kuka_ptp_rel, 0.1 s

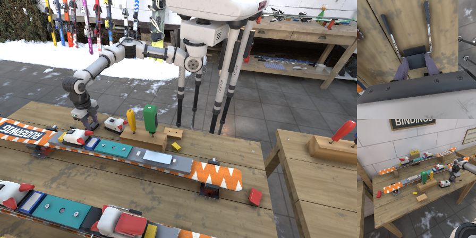R joints 61 100 -100 79 -78 83 89, 799 -227 20, 0 -1 -100, -96 -29 0, 41. Torso joints 604. Base. Camera 1037 445 604, -61 -41 -67, -58 82 3

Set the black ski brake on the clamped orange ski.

PTP_REL {A1 0.03, A2 0.29, A3 0.24, A4 -0.02, A5 0.23, A6 0.29, A7 -0.04}
GRIP(30.9)
